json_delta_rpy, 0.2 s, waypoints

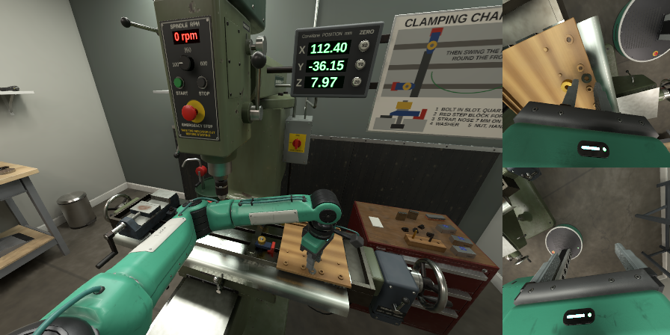R 393 -424 380, 0 0 -100, 0 -100 0, 110. L 576 98 53, 1 1 -100, -97 26 -1, 31. Base. Head 32 24. Camera 133 47 552, 77 49 -41, 53 -85 0

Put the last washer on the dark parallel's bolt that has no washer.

{"right": {"position": {"x": 0.1, "y": 0.0, "z": -0.1}, "rotation": {"roll": -0.1, "pitch": -0.1, "yaw": 0.0}}, "left": {"position": {"x": -0.5, "y": 1.5, "z": -0.8}}, "base": {"forward": -0.2, "left": 1.0, "turn_left": 0.0}}
